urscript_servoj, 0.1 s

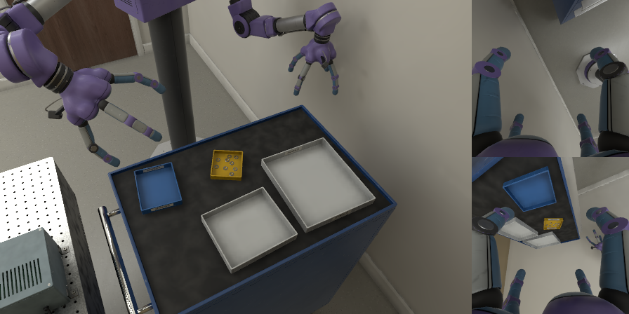R joints 22 76 86 -107 106 59, 578 -541 1177, 39 51 -77, -10 85 51, 186, tips 0 -103 179, 103 0 179, 0 103 179, -103 0 179. L joints 27 0 92 106 164 -164, 604 258 891, 0 0 -100, 0 -100 0, 195, tips 0 110 179, 110 0 179, 0 -110 179, -110 0 179. Camera 1148 -818 1756, -43 48 -76, 73 68 2
servoj([0.3891, 1.3255, 1.5066, -1.8604, 1.8460, 1.0274]) # right
rq_move(13) # right
set_thumb([0.000, -0.103, 0.179]) # right
set_index([0.103, 0.000, 0.179]) # right
set_middle([0.000, 0.103, 0.179]) # right
set_ring([-0.103, 0.000, 0.179]) # right
servoj([0.4661, 0.0003, 1.5986, 1.8477, 2.8597, -2.8652]) # left
rq_move(0) # left
set_thumb([0.000, 0.110, 0.179]) # left
set_index([0.110, 0.000, 0.179]) # left
set_middle([0.000, -0.110, 0.179]) # left
set_ring([-0.110, 0.000, 0.179]) # left

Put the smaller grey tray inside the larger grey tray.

servoj([0.4049, 1.2693, 1.4200, -1.7646, 1.7249, 0.9221]) # right
rq_move(12) # right
set_thumb([0.000, -0.102, 0.179]) # right
servoj([0.4659, 0.0005, 1.5989, 1.8467, 2.8608, -2.8662]) # left
